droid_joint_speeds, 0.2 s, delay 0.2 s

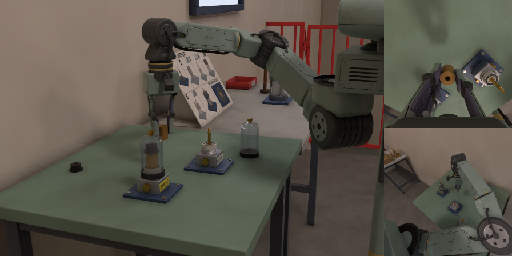R joints 46 111 -73 107 -65 99 -71, 657 92 113, 1 0 -100, -68 -73 -1, 26. Torso joints 579. Base. Camera 41 1046 434, 47 -84 -28, -88 -48 -2

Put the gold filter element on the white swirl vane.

[0.44, 0.03, 0.46, 0.34, 0.32, 0.17, 0.09, 0.85, 0.000, 0.000, 0.000, 0.00]
